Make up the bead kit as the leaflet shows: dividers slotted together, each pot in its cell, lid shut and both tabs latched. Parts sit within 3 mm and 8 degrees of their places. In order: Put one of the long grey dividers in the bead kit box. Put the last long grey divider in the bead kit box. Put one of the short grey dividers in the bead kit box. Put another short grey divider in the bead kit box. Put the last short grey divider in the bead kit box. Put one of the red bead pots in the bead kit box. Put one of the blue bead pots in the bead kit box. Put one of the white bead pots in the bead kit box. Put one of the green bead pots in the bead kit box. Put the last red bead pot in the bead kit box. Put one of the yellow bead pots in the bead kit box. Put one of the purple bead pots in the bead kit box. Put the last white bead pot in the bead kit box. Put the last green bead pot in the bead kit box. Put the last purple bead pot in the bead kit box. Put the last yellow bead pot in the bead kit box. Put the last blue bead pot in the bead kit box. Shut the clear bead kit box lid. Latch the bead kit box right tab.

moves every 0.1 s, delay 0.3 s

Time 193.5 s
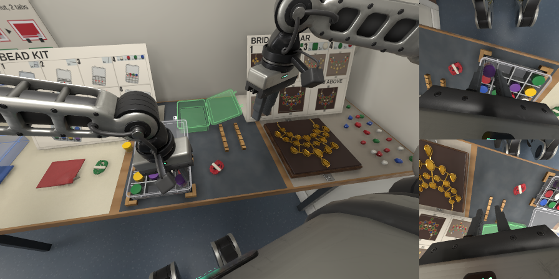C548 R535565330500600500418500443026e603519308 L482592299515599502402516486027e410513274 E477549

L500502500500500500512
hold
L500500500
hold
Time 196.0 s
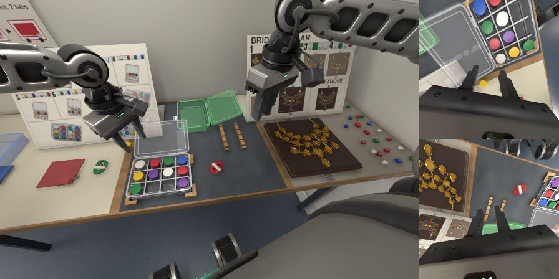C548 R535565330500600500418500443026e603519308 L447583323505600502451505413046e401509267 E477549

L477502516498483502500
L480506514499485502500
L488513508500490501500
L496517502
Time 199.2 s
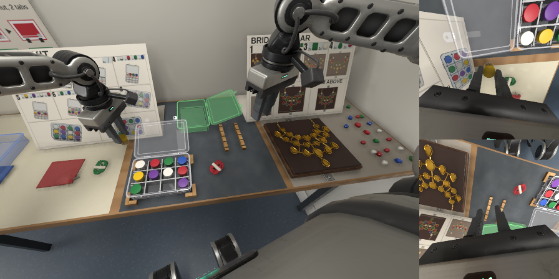C548 R535565330500600500418500443026e603519308 L433586333501600501477502403027e403510268 E477549

L521497482502517498500
L522499481501518498500
L522500480501518498500
L522500479501517498500
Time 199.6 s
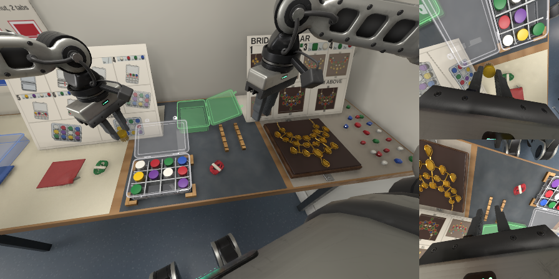C548 R535565330500600500418500443026e603519308 L438579327503600503455504411027e400508266 E477549

L523500479501517498500
L523500480502518498500e500496498
L522500480502518499500
L522500479501517499500
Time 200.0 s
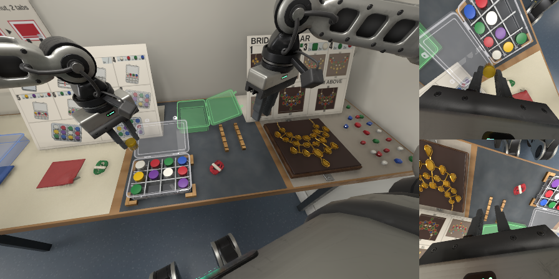C548 R535565330500600500418500443026e603519308 L449579318507600504431508428027e398507263 E477549

L523500480501517498500
L523500480501518498500
L522501480501518498500
L521502480501517498500
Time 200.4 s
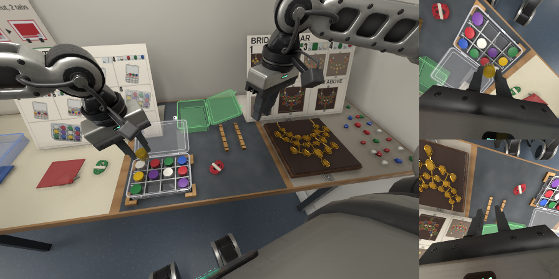C548 R535565330500600500418500443026e603519308 L458579310510599505416511447027e399505263 E477549

L518509483501516498500
L514515488502515498500
L507519494501510499500
L502519498e503507505
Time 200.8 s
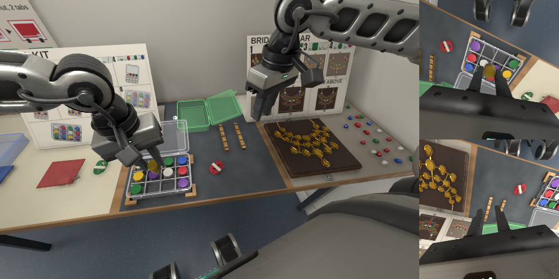C548 R535565330500600500418500443026e603519308 L469580300514599503404515475027e400507265 E477549

L500512500500501500500
hold
hold
hold
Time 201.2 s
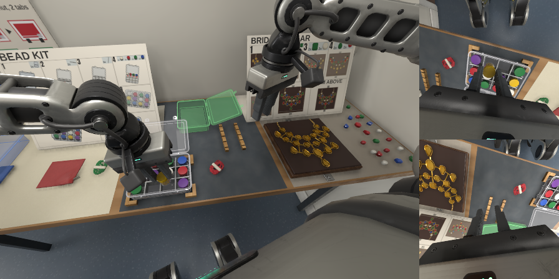C548 R535565330500600500418500443026e603519308 L472588297516599502402516487027e401510267 E477549

L500500500
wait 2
L500508500
L500516500
L499518500500499500500
L499516500
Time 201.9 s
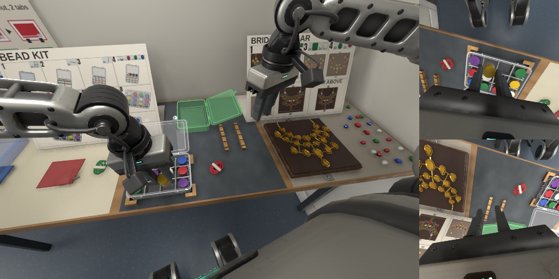C548 R535565330500600500418500443026e603519308 L472588297516599502402516487027e401511267 E477549

L500512500
L501507500
L500504500
L500502500500500500512
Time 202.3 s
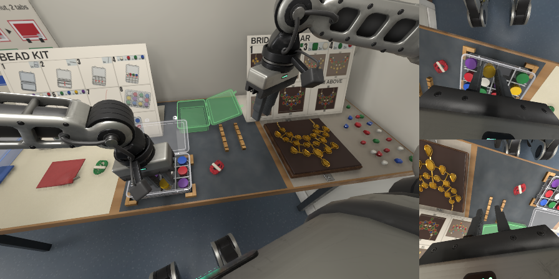C548 R535565330500600500418500443026e603519308 L471595297516599502402516486027e401515268 E477549

hold
L500500500
hold
hold
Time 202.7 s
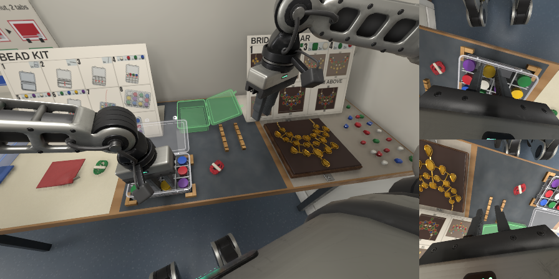C548 R535565330500600500418500443026e603519308 L471597297516599502402516486029e402516269 E477549

hold
L500489500
L497479499
L484479494500500501500
L469483490499499502500e479487476
L458483486499499503500e474486467
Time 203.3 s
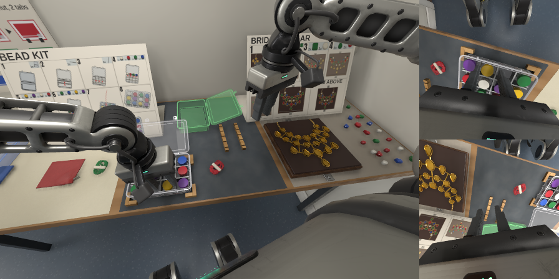C548 R535565330500600500418500443026e603519308 L471596297516599503402516486039e401515268 E477549

L453481484499499503500e472488460
L452481483499499503500
L452481483499499504500
L451481483499498504500
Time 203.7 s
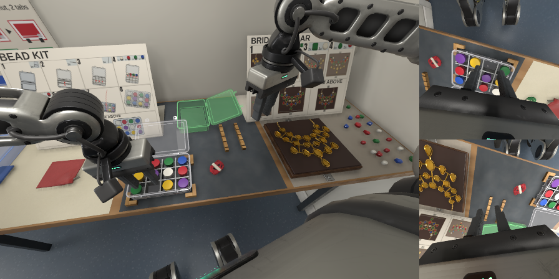C548 R535565330500600500418499443026e603519308 L459587293513599502402513485039e393509258 E477549

L451481483499498504500
L451481484499499504500e487501455
L451480484499499504500e490502455
L452480484499499504500e493506459
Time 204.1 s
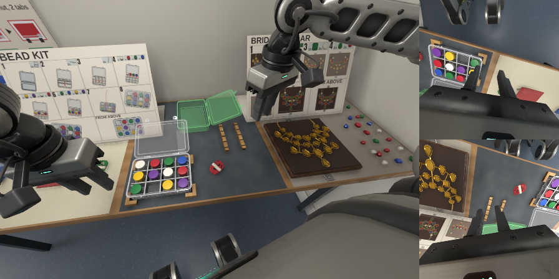C548 R535565330500600500418499443026e603519308 L438578286509600502402509483039e381507238 E477549

L454482484499498504500e496507464
L463486488e498507473
L475491492499499502500
L487495496
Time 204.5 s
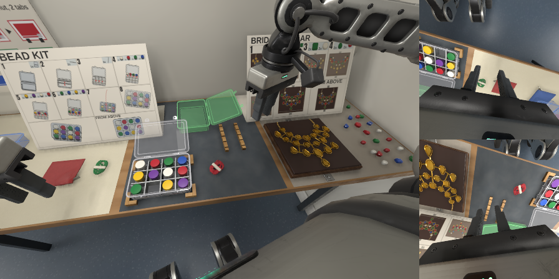C548 R535565330500600500418499443026e603519308 L414568278503600501402503481039e376510214 E477549

hold
hold
hold
B500500499
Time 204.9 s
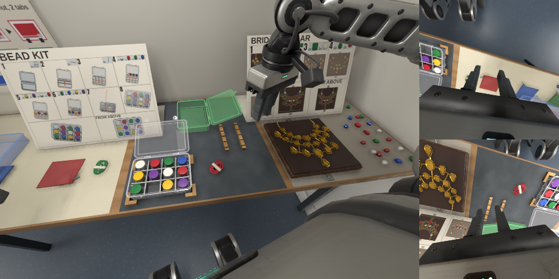C548 R535565330500600500418500443026e603519308 L405565275501600501402501479039e376512209 E477549

B500500495
B501500489
B501500483
B502500477
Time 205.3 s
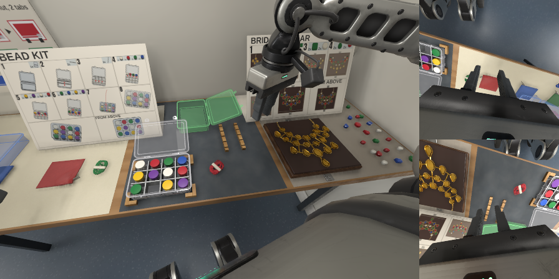C548 R535565330500600500418500443026e603519308 L405565275501600500402501479039e376511209 E477549

B502500471
R501500500 B502500466
B502500461
B503500456
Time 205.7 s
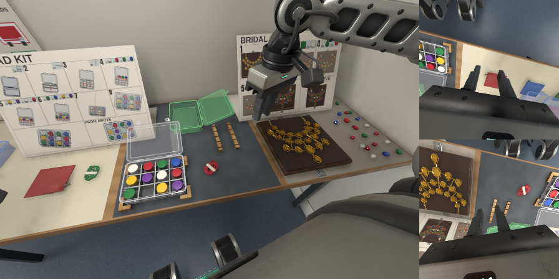C548 R535565330500600500418500443026e602519309 L405565275500600500402501479039e376511207 E477549

L500500501 B504500451
B504500447
B504500442
B504499438
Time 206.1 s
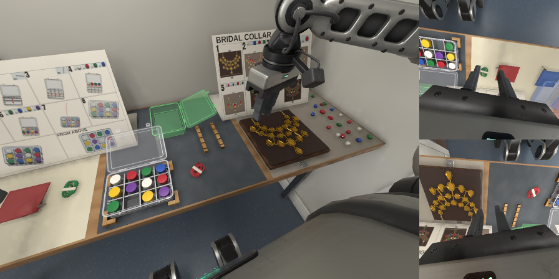C548 R535565330500600500418500443026e603519308 L405565275500600500402501479039e376511209 E477549

B504499434
R501500500 B504500431
B505500427
L500500500500501500500 B505500424
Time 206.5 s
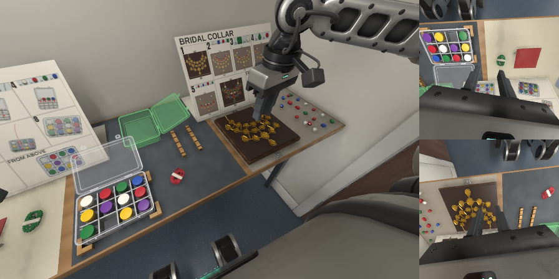C548 R535565330500600500418500443026e603519308 L405565275500600500402501479039e376511209 E477549

B505500422
B505499421
B506499419
B506500417
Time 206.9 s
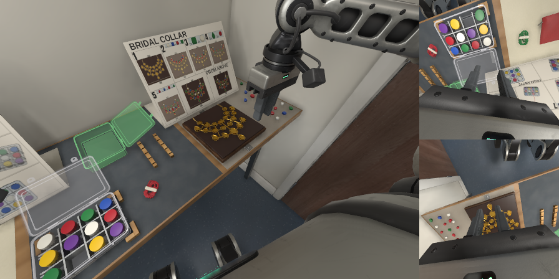C548 R535565330500600500418499443026e601519310 L405565275500600500402500480039e376511205 E477549

B506500416
L500500500 B505499416
B505499416
B505500416
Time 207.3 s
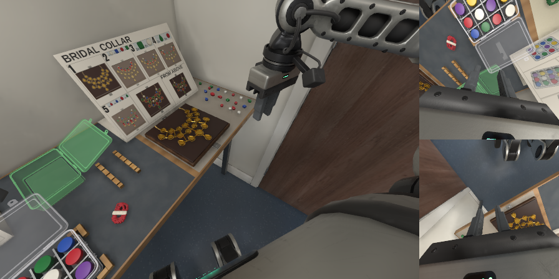C548 R535565330500600500418499443026e601519310 L405565275500600500402500480039e376511205 E477549

B506500417
B506500418
B506500419
B505499421
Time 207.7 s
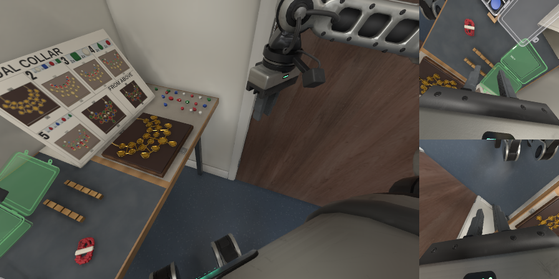C548 R535565330500600500418499443026e601519311 L405565276500600500402500480039e376511205 E477549

B505499424
B505500427
B505500429
B504500432
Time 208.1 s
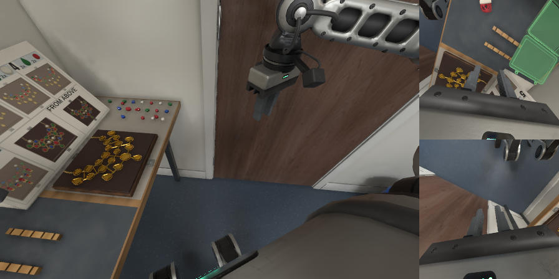C548 R535565330500600500418499443026e603519308 L405565276500600500402500480039e376511210 E477549

B504499436
B504500441
B504500445
B503500449
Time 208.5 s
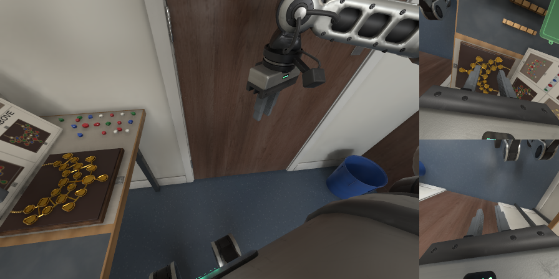C548 R535565330500600500418499443026e603519308 L405565276500600500402500480039e376511210 E477549

L500500499 B503500454
B503500459
R499500500 B502500465
B502500470
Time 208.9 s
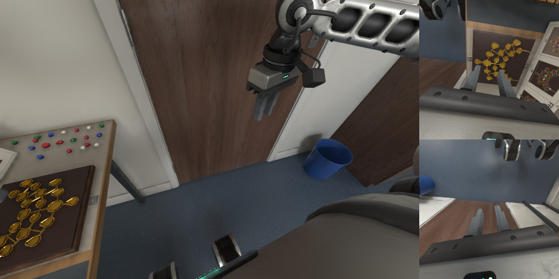C548 R535565330500600500418499443026e603519308 L405565275500600500402500480039e375511209 E477549

B502500475
L500500500500499500500 B501500481
B501500487
R499500500 L500500499 B501500492
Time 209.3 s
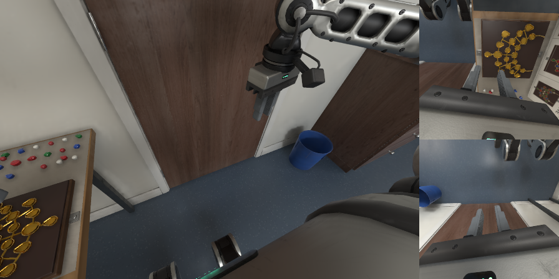C548 R535565330500600500418499443026e602519309 L405565275500600500402500480039e376511208 E477549

B499500498
B493500504
B485500509
B476499514
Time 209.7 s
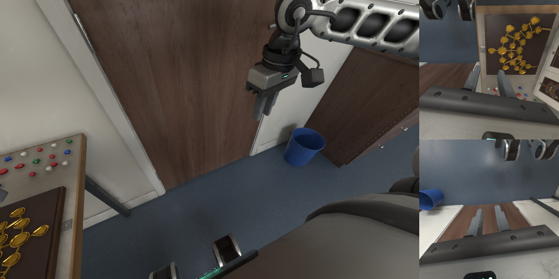C548 R535565330500600500418499443026e603519308 L405565275500600500402500479039e376511209 E477549

B468499520
B460499524
L499500499 B453499528
B447499532
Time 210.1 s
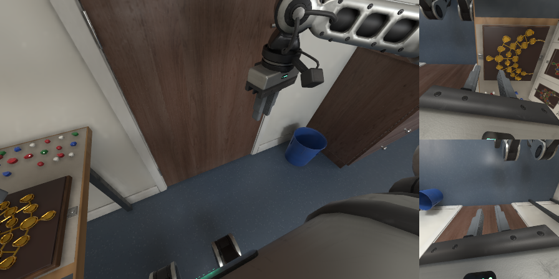C548 R535565330500600499418499443026e603519309 L405565275500600500402500479039e375511212 E477549

L500499499 B442498535
B437498537
R500500500 B434498539
B432497541
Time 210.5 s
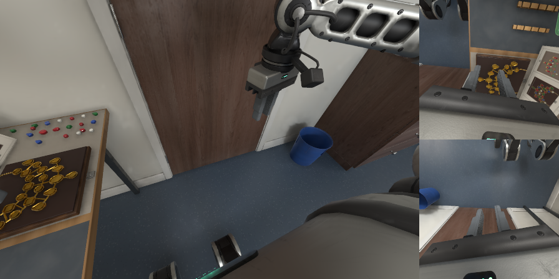C548 R535565330500600499418500443026e603519308 L405565275501600500402501479039e376511209 E477549

B432497542
R500500500 B432497541
R500500500500499500500 B433498540
R500500500 B435498539
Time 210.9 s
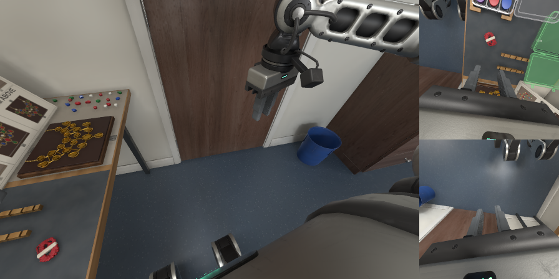C548 R535565330500600500418500443026e603519310 L405565275501600500402501479039e374512215 E477549

B439498537
B444498534
B450498530
B456499526
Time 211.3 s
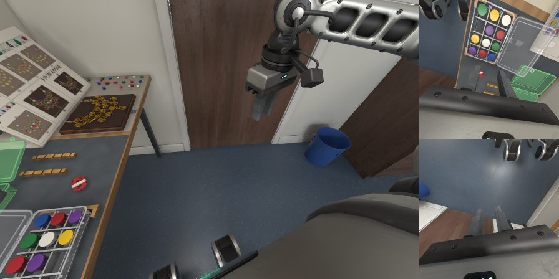C548 R534565330500600500418500442026e603519308 L405565275500600500402501479039e376512209 E477549

B463499522
B471500518
R501500500 B479500513
L500501501 B488500508
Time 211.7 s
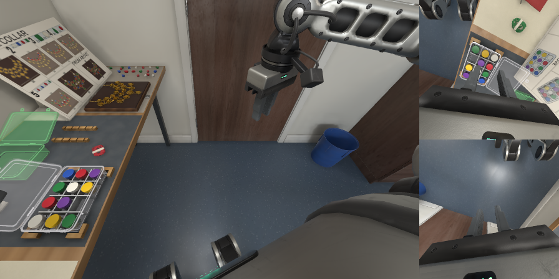C548 R534565330500600500418500442026e602519310 L405565275500600500402500479039e375512212 E477549

B497500505
R500501501500501500500 B507500513
B518500529
R498501501 B528501546
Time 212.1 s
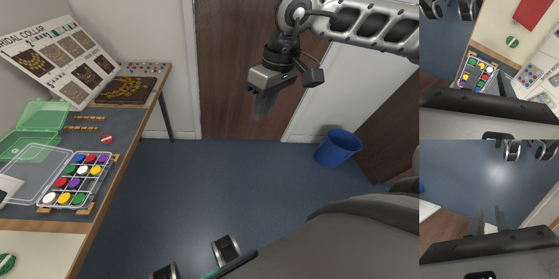C548 R535565330500600500418500442026e603519308 L405565275500600500402500479039e375512210 E477549

L499501500 B535502557
R499500501 B537502562
R500500500500499500500 B535502560
B530502551
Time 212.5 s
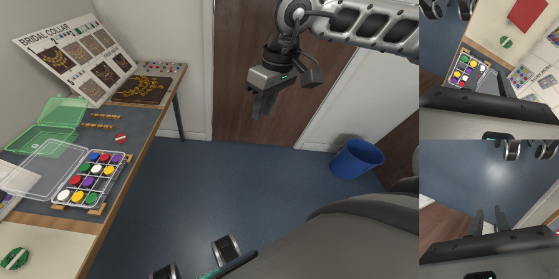C548 R534565330500600500418500443026e603519308 L405565275500600500402500479039e375512209 E477549

R500499499500500500500 B522501537
B511500519
L501499500
R502500499
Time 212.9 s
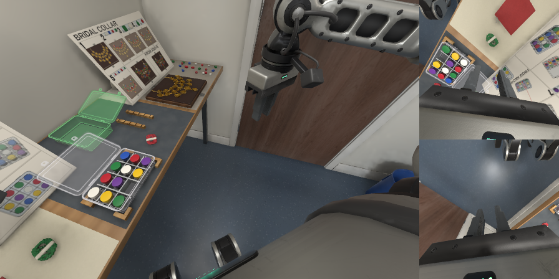C548 R534565330500600500418500443026e605519305 L405565275501600500402501479039e376512209 E477549

hold
hold
hold
L494502486500496500500
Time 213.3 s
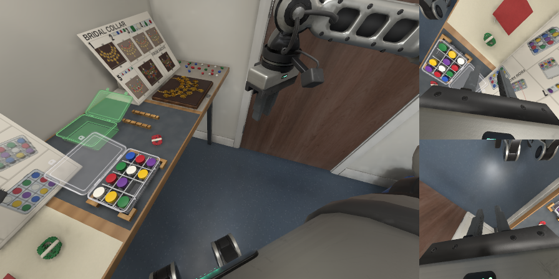C548 R535565330500600500418500443026e603519308 L405565275500600500402500479039e375512209 E477549

L487503470500492500516
L483504460500490500500
L481505455500488500500
L480506453500487500500
L480506452499487500500
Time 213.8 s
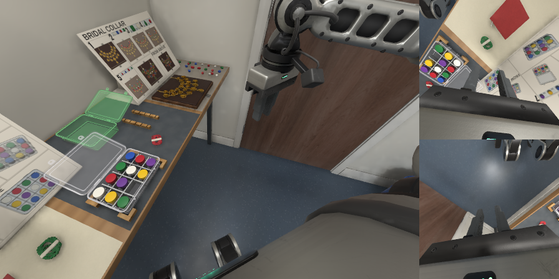C548 R535565330500600500418500443026e603519308 L402566269500600500404500474050e375516202 E477549

L480506452499487500500
L480506453499488500500e529531458
L480506452499488500500e534518457
L479506452499487501500e537506458
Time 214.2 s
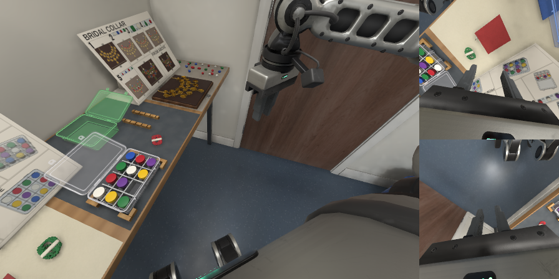C548 R535565330500600500418500443026e603519308 L394568249501600501410501456055e381532180 E477549

L479505452499487501500e538496461
L479505452499487500500e539488463
L479505452499487500500e538480468
L478506453499487501500e536475473
